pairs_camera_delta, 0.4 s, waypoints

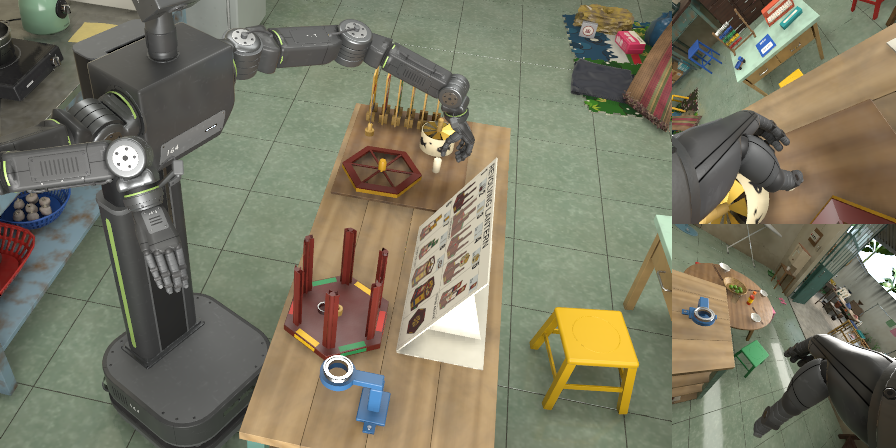R -287 72 1242, -6 74 67, 53 59 -61, 81, tips 13 -10 103, 18 89 104, 3 90 105, -11 90 102, -24 88 86. L 320 -189 1976, -42 70 58, -90 -24 -36, 36, tips 13 -15 104, 18 -64 105, 3 -64 105, -10 -64 102, -23 -66 91. Base. Camera 2102, 6 -74 -67

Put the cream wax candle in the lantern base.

R: position x=+0 y=+0 z=+0 thumb thumb_x=+0 thumb_y=+0 thumb_z=+0 | L: position x=-25 y=-24 z=+26 rotation rx=-0.7 ry=-0.2 rz=+0.2 grip=+1 thumb thumb_x=+0 thumb_y=+1 thumb_z=+0 index index_x=+0 index_y=-1 index_z=+0 middle middle_x=+0 middle_y=+1 middle_z=+0 ring ring_x=+0 ring_y=+0 ring_z=+0 little little_x=+0 little_y=+0 little_z=+0 | base forward=+0 left=+0 turn_left=+0.0
